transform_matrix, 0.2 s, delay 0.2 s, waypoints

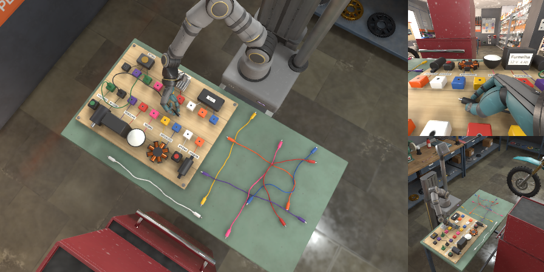R 417 -185 11, 21 67 -71, 95 -30 0, 3, tips 14 28 105, 13 51 106, 6 36 62. Base. Camera 685 124 1159, -20 -12 -97, -53 85 0
matrix: 0.209 0.955 0.212 0.417 0.679 -0.298 0.671 -0.185 0.704 0.003 -0.710 0.011; gripper: 0.003; thumb: 0.014 0.028 0.105; index: 0.013 0.051 0.106; middle: 0.006 0.036 0.062
base: 0.000 0.000 0.000

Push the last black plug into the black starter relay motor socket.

matrix: 0.211 0.956 0.206 0.417 0.680 -0.295 0.671 -0.183 0.702 -0.002 -0.712 0.007; gripper: 0.000; thumb: 0.013 0.032 0.105; index: 0.013 0.045 0.105
